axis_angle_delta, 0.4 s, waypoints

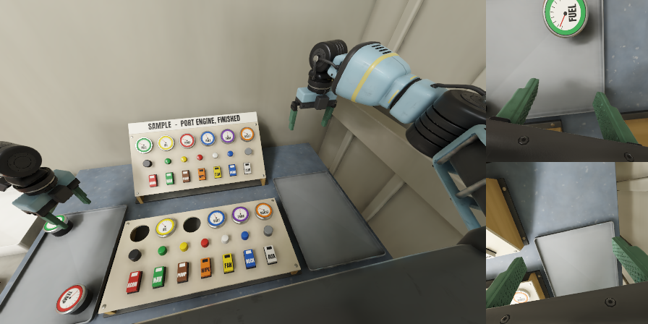R 605 -342 1091, 1 0 -100, -1 -100 0, 110. L 492 408 958, -1 -1 -100, 93 -38 0, 70. Base. Head -11 44. Camera 119 -16 1428, 71 -14 -69, -20 -98 0

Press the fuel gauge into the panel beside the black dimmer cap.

right position: 0.0 0.0 0.0
left position: 1.4 8.2 -1.5; rotation: 0.08 0.00 1.00 4.4
head: 0.0 -0.1
